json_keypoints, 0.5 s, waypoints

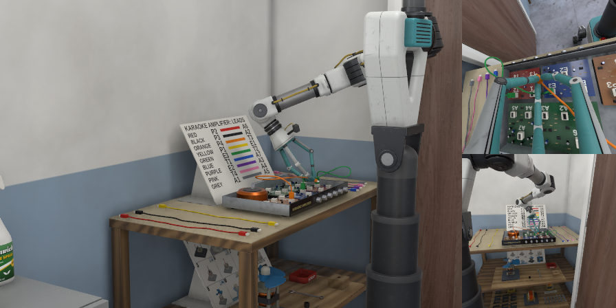R 462 -428 918, -57 -25 -78, 45 70 -55, 6, tips 0 -6 197, 10 5 199, -11 3 199. Base. Camera -606 1649 1345, 55 -82 -15, -83 -56 0
{"arm": {"points": [530.1, -398.2, 1011.5, 455.6, -437.3, 925.0, 467.4, -418.8, 910.4], "thumb": [0.0, -5.8, 197.4], "index": [9.9, 4.5, 199.2], "middle": [-11.5, 3.3, 199.3]}, "base": [0.0, 0.0, 0.000]}

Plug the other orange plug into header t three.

{"arm": {"points": [518.8, -414.5, 1029.7, 453.0, -442.4, 932.6, 462.9, -423.0, 923.3], "thumb": [0.0, 3.9, 193.6], "index": [-10.1, -5.5, 191.2], "middle": [9.1, -4.9, 191.4]}}
